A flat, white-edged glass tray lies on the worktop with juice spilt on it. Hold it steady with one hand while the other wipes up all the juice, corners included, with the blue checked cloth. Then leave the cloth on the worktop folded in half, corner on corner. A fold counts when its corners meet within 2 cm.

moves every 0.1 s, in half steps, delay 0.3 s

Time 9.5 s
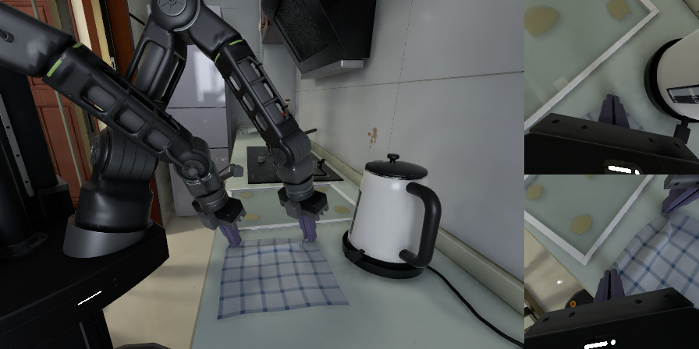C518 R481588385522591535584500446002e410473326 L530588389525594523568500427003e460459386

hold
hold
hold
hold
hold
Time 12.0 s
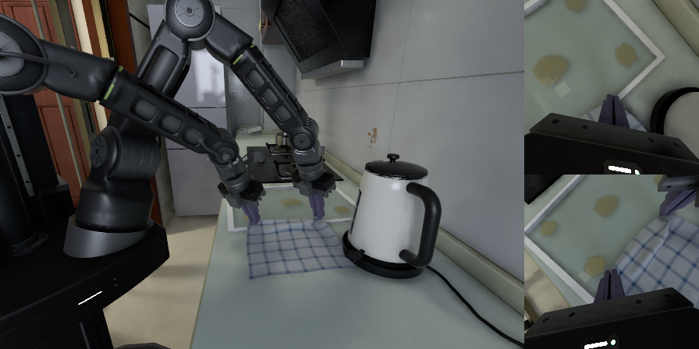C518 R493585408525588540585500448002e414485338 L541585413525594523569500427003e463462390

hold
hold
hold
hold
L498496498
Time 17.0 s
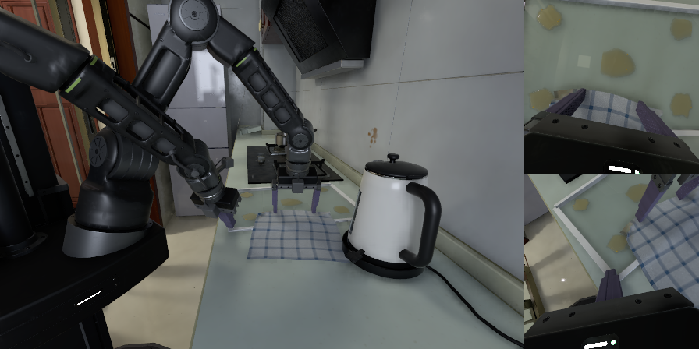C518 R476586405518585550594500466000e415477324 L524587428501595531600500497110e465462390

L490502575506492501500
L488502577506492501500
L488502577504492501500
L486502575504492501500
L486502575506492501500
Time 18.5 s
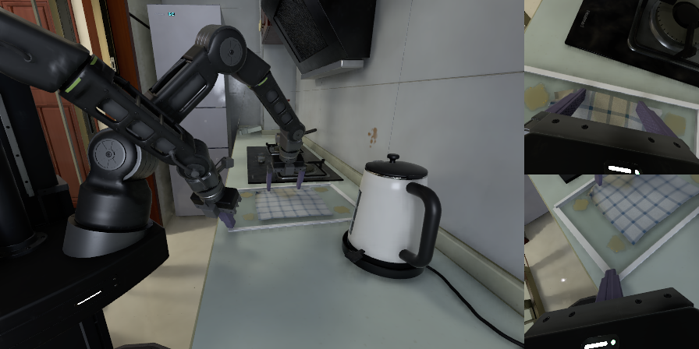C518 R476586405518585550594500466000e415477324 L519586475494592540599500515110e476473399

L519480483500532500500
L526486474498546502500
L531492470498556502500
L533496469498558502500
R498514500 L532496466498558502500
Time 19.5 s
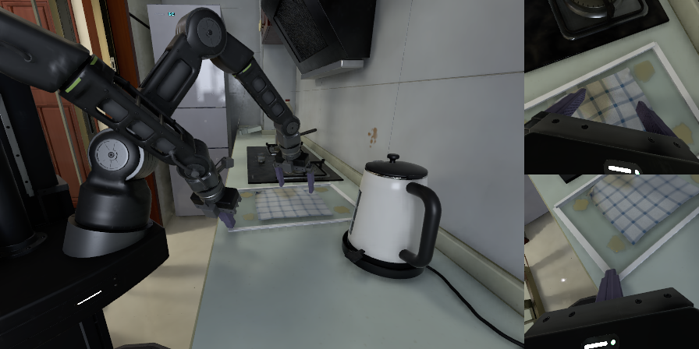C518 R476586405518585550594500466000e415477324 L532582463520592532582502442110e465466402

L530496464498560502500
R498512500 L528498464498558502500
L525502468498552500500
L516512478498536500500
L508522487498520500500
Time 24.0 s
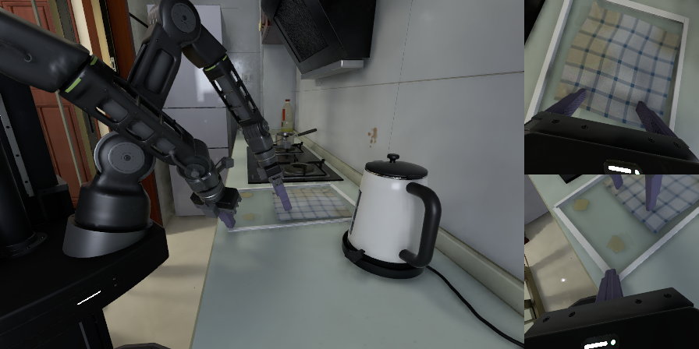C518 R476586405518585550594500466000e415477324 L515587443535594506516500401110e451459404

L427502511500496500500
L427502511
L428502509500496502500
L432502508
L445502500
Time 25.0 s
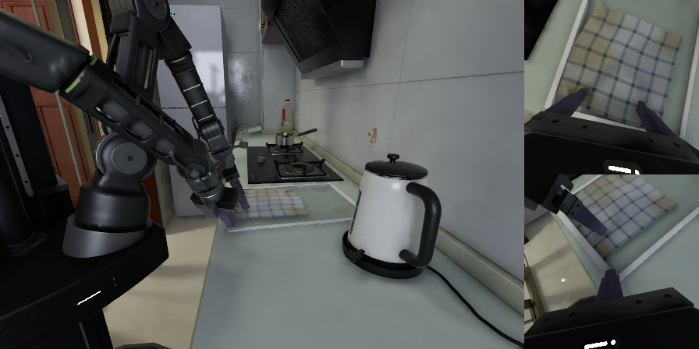C518 R476586405518585550594500466000e415477324 L482587445534594507521500402110e436454398

L511502467500504500500
L508502477
L504502486
hold
hold
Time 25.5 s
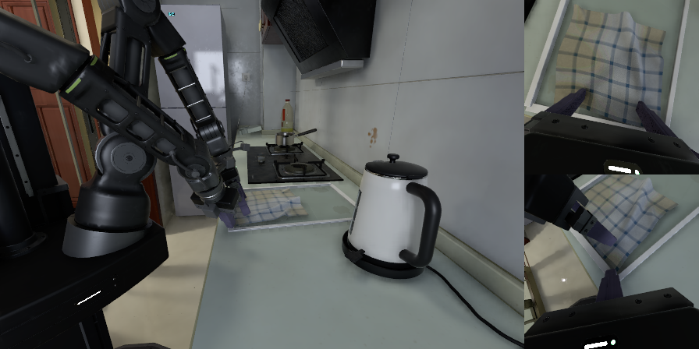C518 R476586405518585550594500466000e415477324 L484587435534594506517500401110e432452394

hold
L505494497500502500497
L510484498500502502490
L534476505500500500491
L561476513500500500484
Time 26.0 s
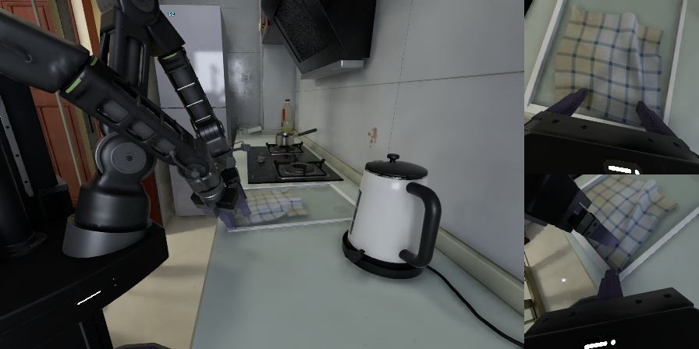C518 R476586405518585550594500466000e415477324 L484587434534594506517500401110e432452394

L588482520
L606486523500502500488
L610490523
R498512500 L608492521
L590500518
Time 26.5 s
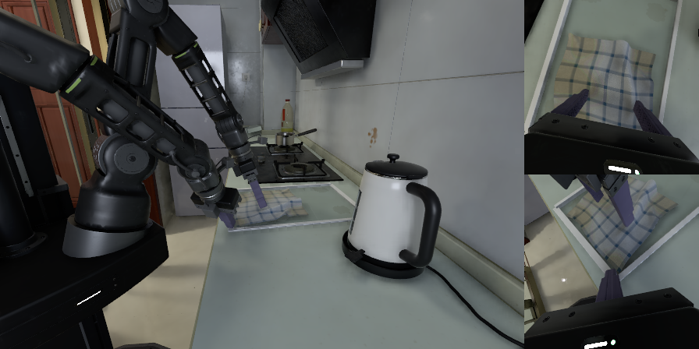C518 R476586405518585550594500466000e415477324 L500582438533594505516500401094e437453394

L567510512
L535522508
L514528502502502498514
L510522500
L518512501500500498522
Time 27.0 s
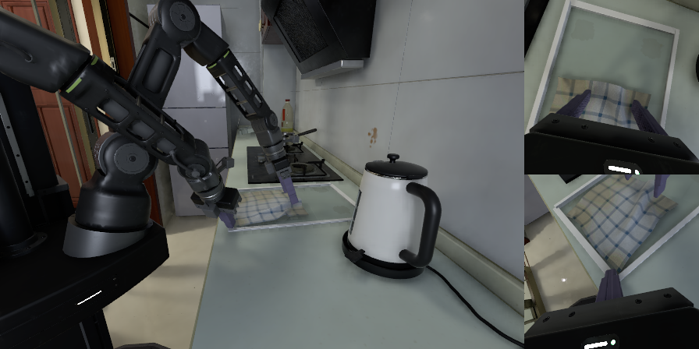C518 R476586405518585550594500466000e415477324 L524583443533594505515500401089e451459404

L532506505500502498500
L542502506
R498514500 L549502508500504500500
L553502508500504500500
L553502508500504500500
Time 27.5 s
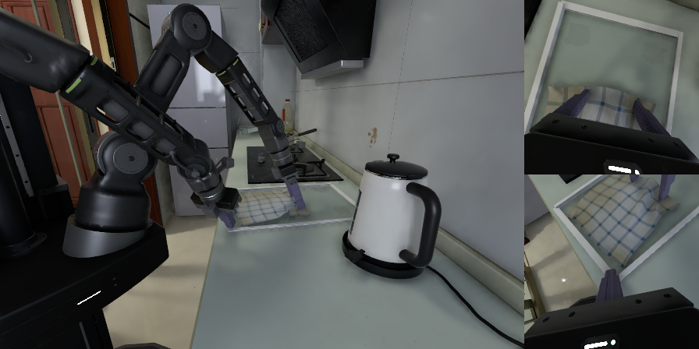C518 R476586405518585550594500466000e415477324 L530587444534594505514500401099e456463407

L551502508e526526518
L542502506500502500500
L526502504500502500500
R498512500 L514502500
hold
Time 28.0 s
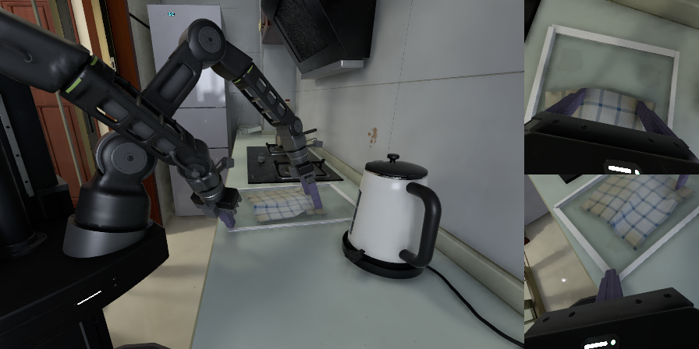C518 R476586405518585550594500466000e415477324 L545587447534594503510500401110e465470411

hold
hold
L496490499
L490474498
L468458495
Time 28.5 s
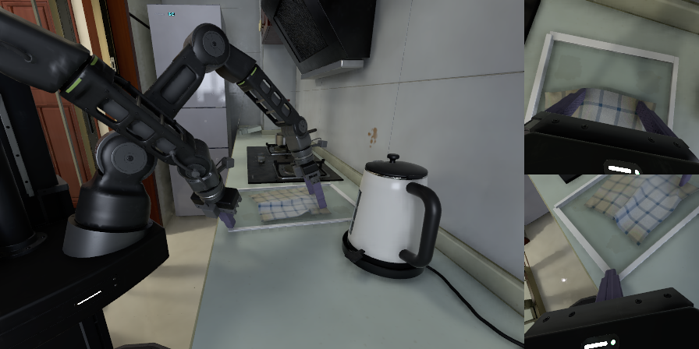C518 R476586405518585550594500466000e415477324 L547587447534594503510500400110e466471412

L447452492500498500500
L447460492
L457474493500498500500
R498514500 L475488494
hold
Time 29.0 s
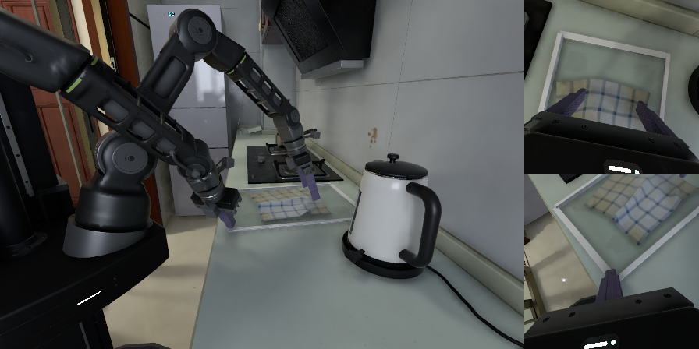C518 R476586405518585550594500466000e415477324 L539578446534594504511500401110e459465408

hold
hold
L498498500
hold
L507502497
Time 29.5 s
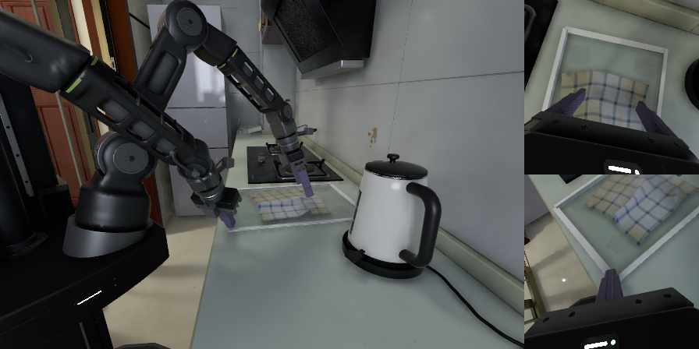C518 R476586405518585550594500466000e415477324 L535576445534594504511500401110e454462406

L521510495500498500500
L538522492500496500500
L551534488500496500500
R498512500 L544538489500496498500
L525534494
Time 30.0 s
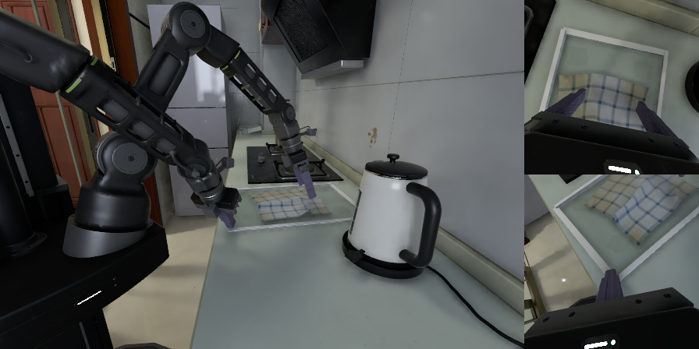C518 R476586405518585550594500466000e415477324 L538577444534594504512500401110e456463406

L515526494
L517514493
L528506486
L542502480
L548502479
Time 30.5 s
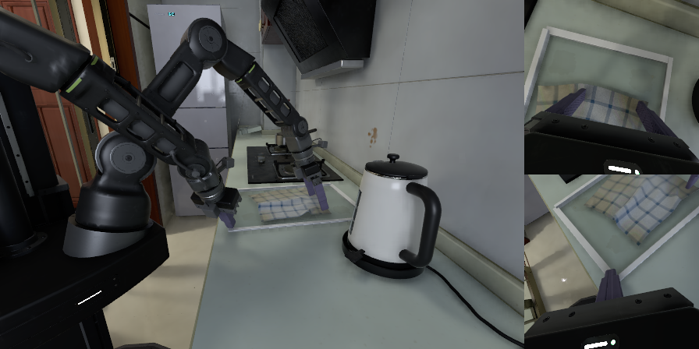C518 R476586405518585550594500466000e415477324 L548587442534594505515500401110e464469410

R498514500 L549502483
L548502491500500500500
L545502497
L544502503
R498512500 L544502505
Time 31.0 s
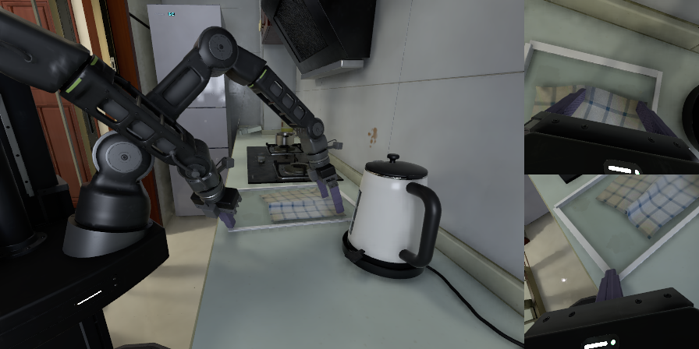C518 R476586405518585550594500466000e415477324 L559587438534594505515500401110e471474409

L536502504
L524502502
L514502500
L506502501
hold
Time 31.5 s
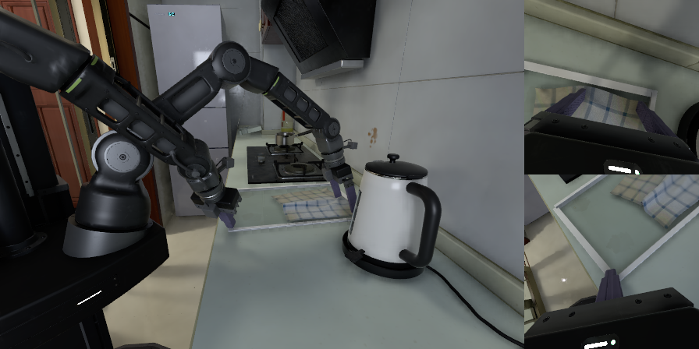C518 R476586405518585550594500466000e415477324 L571587439534594505515500401110e478481409

hold
L496490499500500500497
L490480500500500500495
L467472501500498500496
L437470502500496500500
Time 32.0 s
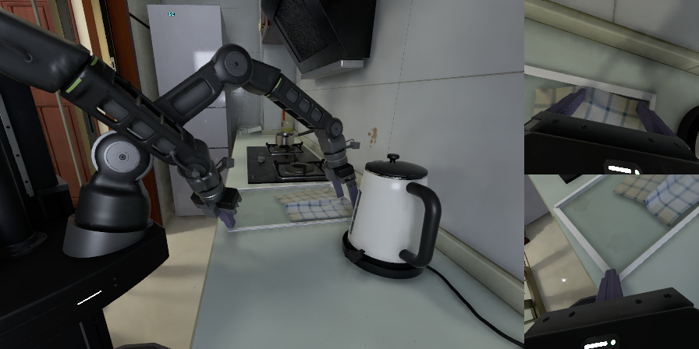C518 R476586405518585550594500466000e415477324 L572587439534594505515500401110e479482409

L410476504500494500500
L392486505500494500494
R498514500 L384492506500494502500
L384492504500494502492
L386494503498494502500
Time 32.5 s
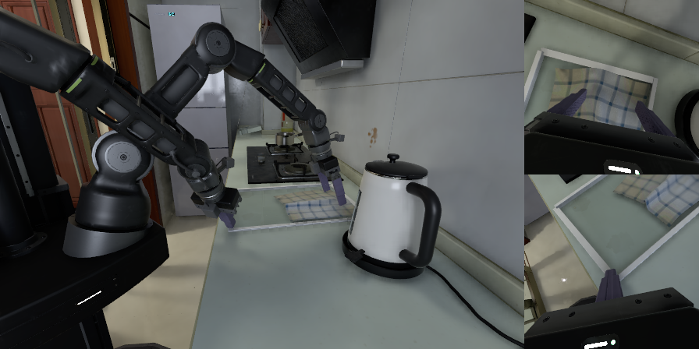C518 R476586405518585550594500466000e415477324 L557580440534594507518500402106e470472408

L392496503498494502500
L418508504500494502500
L447524502
L473534502
L488536500500500500507
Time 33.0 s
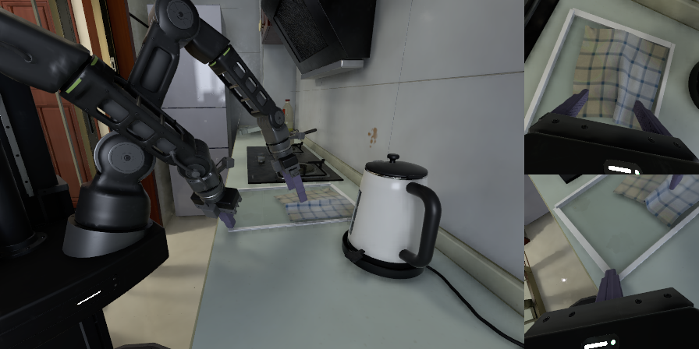C518 R476586405518585550594500466000e415477324 L526579441534594508524500403098e451459403

L484524501
R498512500 L469510505500500500512
L452502507
L438502509
L433502512
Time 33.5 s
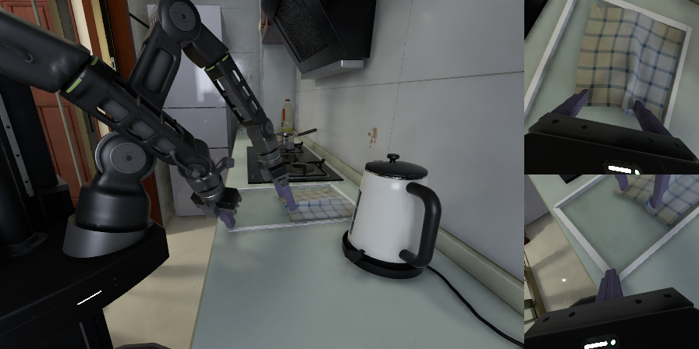C518 R476586405518585550594500466000e415477324 L519587442534594509525500403100e451459403

R498514500 L433502516500498502500
L432502518500496502500
L434502518
L436502518500496500500
L441502517
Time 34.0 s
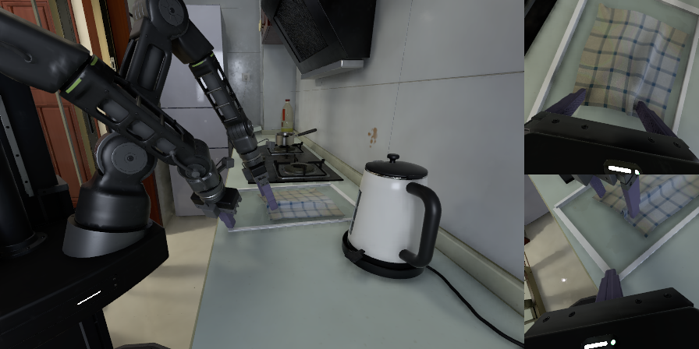C518 R476586405518585550594500466000e415477324 L503587445533594509526500403110e445457401

L450502510500498502500
L459502506
L465502503
L469502501
L476502500
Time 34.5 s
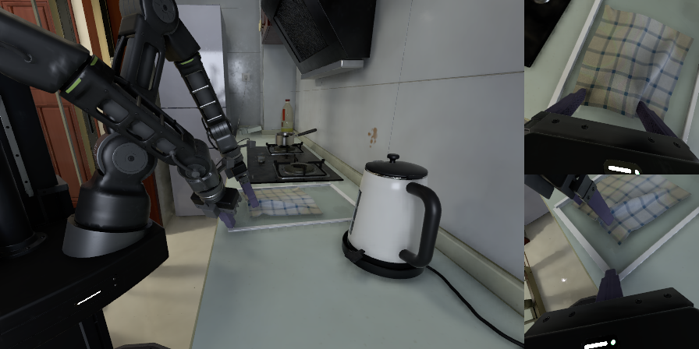C518 R476586405518585550594500466000e415477324 L487587449533594510528500404110e440455399

L482502499
hold
hold
L498502500
hold
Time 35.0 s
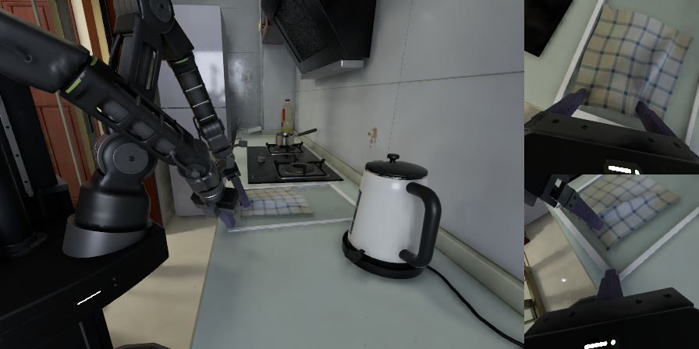C518 R476586405518585550594500466000e415477324 L481587450533594510528500404110e438454398

hold
R498510500 L500494500
R498508500500500500510 L502482498500500500490
R500500502500500500509 L513470494500506500490e491494478
R501494506498500500519 L524462488500512500467e492494476
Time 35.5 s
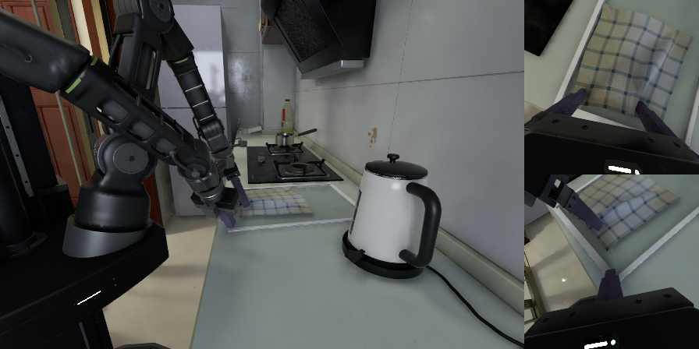C518 R476586405518585550594500466000e415477324 L481587450533594510528500404110e438454398

R506482515496502501500 L544462480500522498500e494494485
R510474524496504501530 L565466470500532498460
R515472533496506501500 L585476463500540498460
R517474535493506503500 L591486460498544498500
R510484524 L559492473498530498500
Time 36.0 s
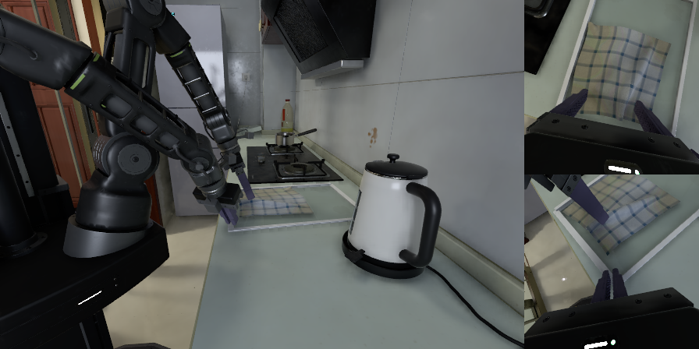C518 R477584407517586548594500465008e413477327 L489578447534594505515500401100e435453393

R503494509498502500500 L518496491e500504514
Le490502513
L498500498e490502513
Le492502513
hold
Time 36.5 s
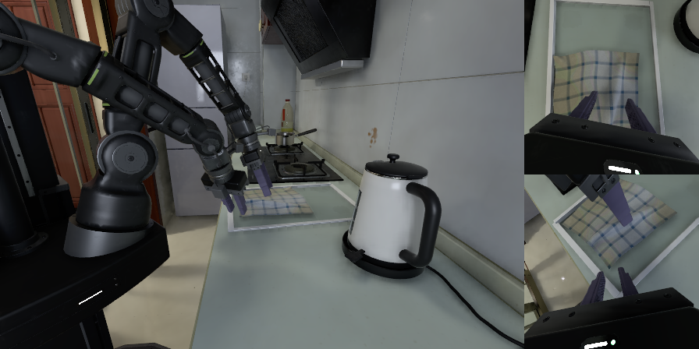C518 R480580413518588544593500462030e411479335 L504575440535593496490499400062e438454397

Le488502510
R501498504500500500503 L509496495500504500483
R510490524496504501500 L548494477500524500500
R518486537493506503500 L576492465500538500500
R514490526496504501500 L555496474500528500500e530510517
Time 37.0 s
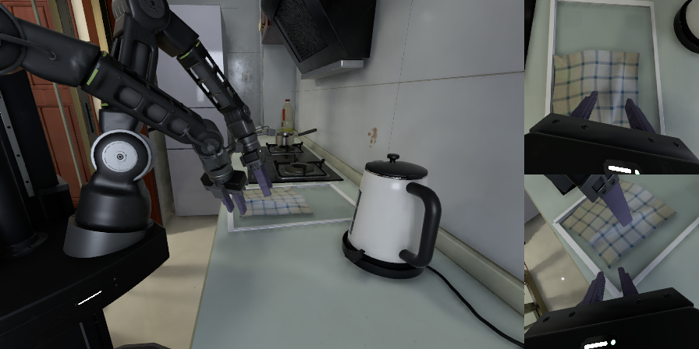C518 R480580413518588544593500462030e411479335 L504576440536593496490499400062e435454400

R503496507498502500500 L516496490e500504516
Le488502512
L496498499500498498500
Le490504515
Le484504522
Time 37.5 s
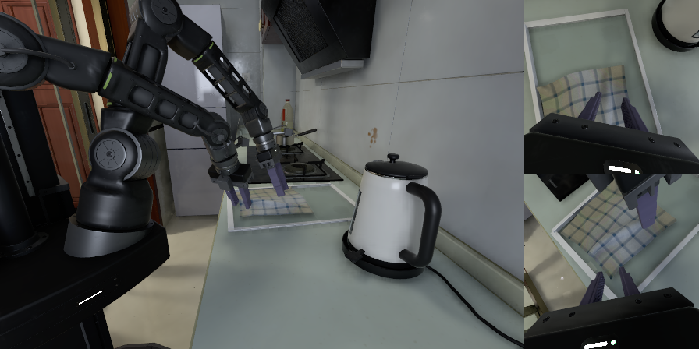C518 R483578419518590540591500459033e410484342 L516575435534593489471499404045e440456404

Le482506522
Le482508522
Le480508523
Le480510527
Le477512529
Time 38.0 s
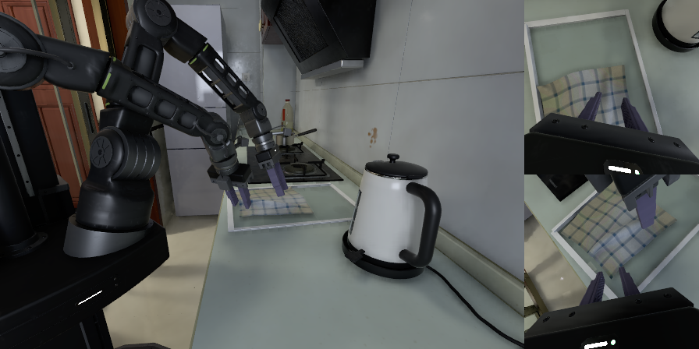C518 R483578419518590541591500459033e410483342 L516575435535593489471500404045e436457408

Le475514531
Le475516531
R502498502 L511496494500506500489e484522536
R509500518498502502500 L548494477500524498500e520528540
R514504528495506503500 L579496464500540498500e557532539
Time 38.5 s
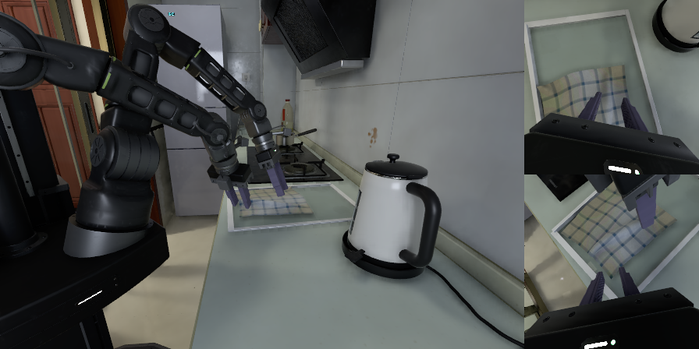C518 R483578419518590541591500459033e410483342 L516575435535593489471500404045e429461416

R512510524494506501500 L580504464500540500500e565538538
R507514517 L566512468500532498500e555540537
R503516509 L540522476500522498500
R500516500500500500500 L521526485500512498500
R498514500 L509522493
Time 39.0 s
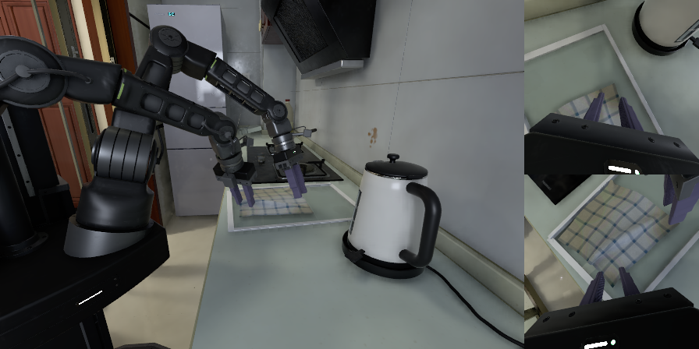C518 R486579425518591537590500456033e411490347 L531575429531593480446499416034e437469426

R498510500 L502514498
hold
L498500498
R498498498
hold
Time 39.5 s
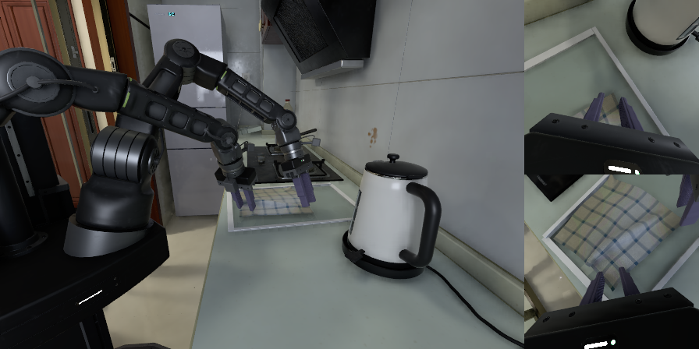C518 R486583426518591537590500456033e412493349 L536581427530593477440500420034e443475432

hold
R498504498 L498504500
R498508498 L498512500
R496514497 L498518500
R496518499 L496522499
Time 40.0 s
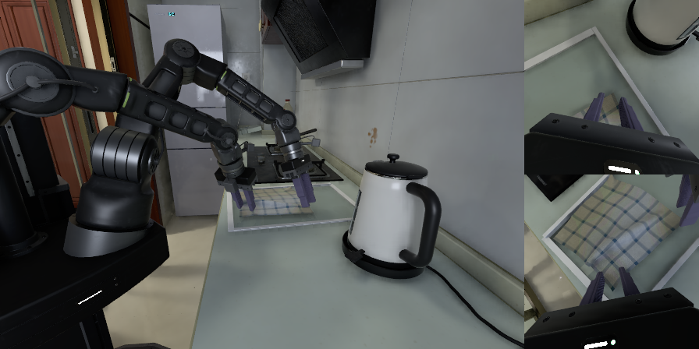C518 R486583426518591537590500456033e412493349 L536582427530593477440500420034e443475432

R496516499 L498518500
R498510500 L498512502
L498506500
hold
hold
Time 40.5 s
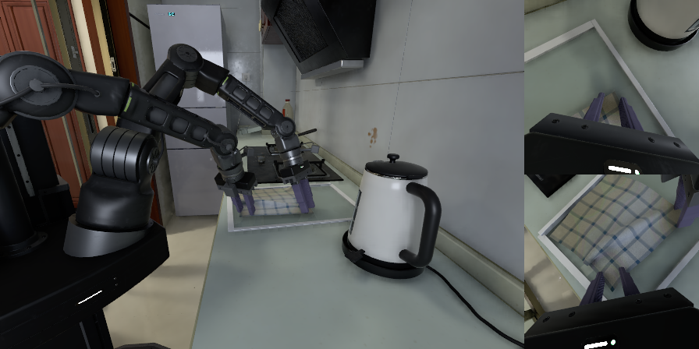C518 R486586426518591537590500456033e412494349 L536587427530593477440500420034e444478434

R496508497500500502490 L498506500500500500490
R496508497500500502490 L498506500500500500490
R498510498498500502490 L498506500500500502490
hold
R496508497500500502490 L498506500502500500500
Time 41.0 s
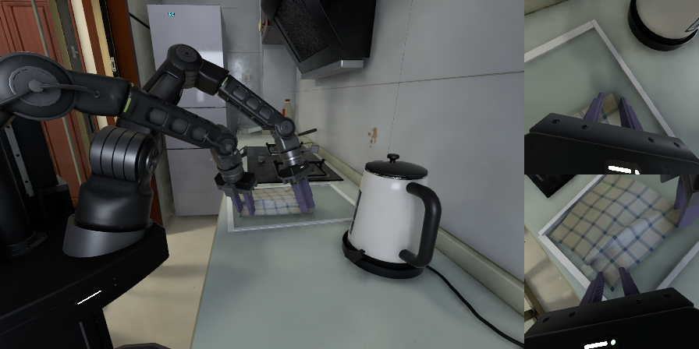C518 R486586426518591537590500456033e412495349 L536587427531592477440500420034e444478434

R494508497500500500490 L498506500500500500490
R496508497500500500492 L498506498500500500490
R496510497500500502493 L498506498500500500490
L498506498500500500490
R494510497498500502495 L500506500500500500491
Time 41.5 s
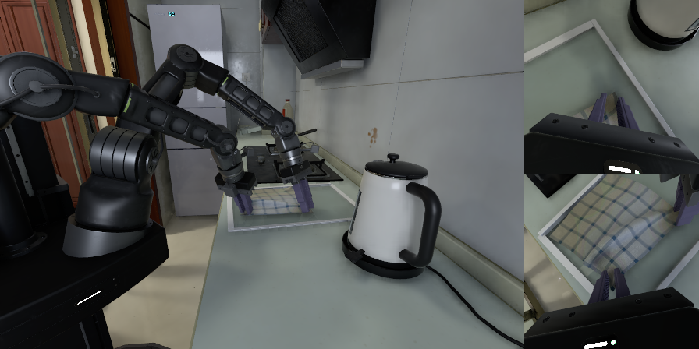C518 R486586426519591537590499456010e412495349 L536587427530593477440500420024e444478434

L500506500500500500493
hold
L500506498500498500495
hold
L500506498
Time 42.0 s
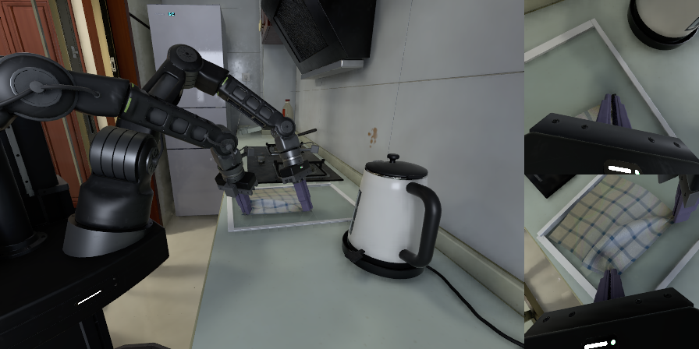C518 R486586426519591537590499456002e412495350 L535587427530593477439500420007e444478434

hold
hold
hold
R494502497 L500498498
R495494495 L499490496500498498500
